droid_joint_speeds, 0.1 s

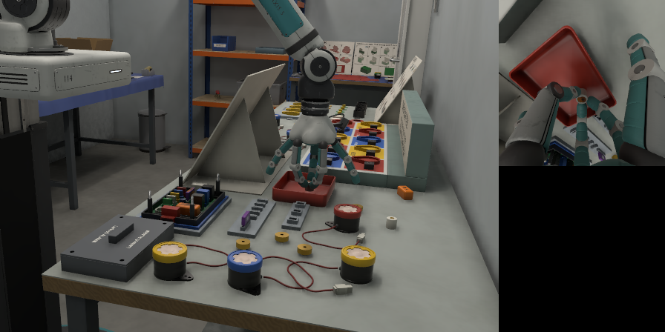R joints -14 52 89 0 38 104, 633 142 843, 1 0 -100, 0 -100 0, 16, tips 0 -16 146, 98 -32 140, 9 13 146, -9 13 146, -98 -32 140. Torso joints 734. Base. Camera 761 -900 1168, -24 93 -28, 97 26 4

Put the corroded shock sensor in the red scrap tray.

[0.00, 0.09, -0.05, -0.01, -0.02, 0.01, 0.99, 0.000, -0.013, 0.009, 0.000, 0.000, 0.000, 0.015, 0.010, 0.012, 0.000, 0.000, 0.000, 0.000, 0.000, 0.000, 0.000, 0.000, 0.000, 0.00]
